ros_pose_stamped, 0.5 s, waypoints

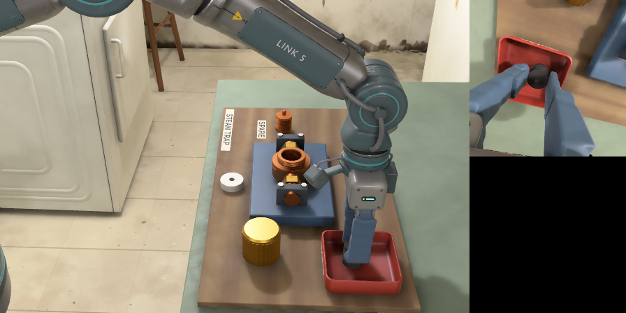R 736 81 51, -1 0 -100, -6 100 0, 32. Base. Camera 643 -634 691, -10 82 -57, 99 11 -2
pose: {position: {x: 0.7361, y: 0.0814, z: 0.0512}, orientation: {x: 0.031, y: -1.000, z: -0.001, w: 0.003}}
gripper: {position: 0.0318}
base: {forward: 0.0000, left: 0.0000, turn_left: 0.000}

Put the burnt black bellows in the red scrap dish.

pose: {position: {x: 0.7366, y: 0.0820, z: 0.0496}, orientation: {x: 0.031, y: -1.000, z: -0.001, w: 0.004}}
gripper: {position: 0.0428}
base: {forward: 0.0002, left: 0.0002, turn_left: 0.000}
